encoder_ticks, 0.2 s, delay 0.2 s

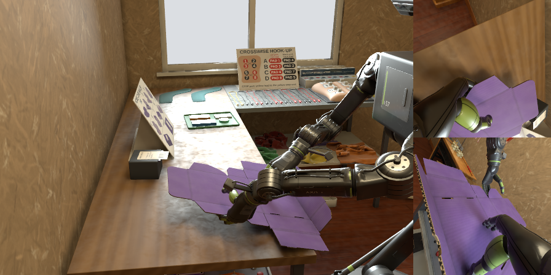R joints 23 25 -51 112 8 -62 21, 459 -30 781, 28 -1 -96, 77 60 22, 96, tips 15 -13 123, 21 106 124, 5 106 125, -13 107 122, -28 104 102. L joints 62 31 -68 56 100 -47 105, 668 130 845, 32 -93 -18, -24 -26 94, 44, tips 15 -17 124, 21 -76 125, 4 -76 125, -12 -76 122, -28 -77 109. Torso joints 392. Base. Camera 802 1171 1447, -8 -93 -36, -100 9 -2
2314,2331,1467,3327,2144,1342,2281,96,15,-13,123,21,106,124,5,106,125,-13,107,122,-28,104,102,2749,2404,1277,2682,3181,1513,3240,44,15,-17,124,21,-76,125,4,-76,125,-12,-76,122,-28,-77,109,392,0,0,2048

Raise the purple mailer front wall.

2390,2301,1484,3216,2345,1268,2240,90,21,-10,124,21,106,124,4,105,126,-13,107,121,-28,104,102,2749,2402,1278,2678,3182,1512,3238,19,16,-39,120,21,-64,123,4,-69,124,-12,-72,121,-28,-75,109,392,0,0,2048
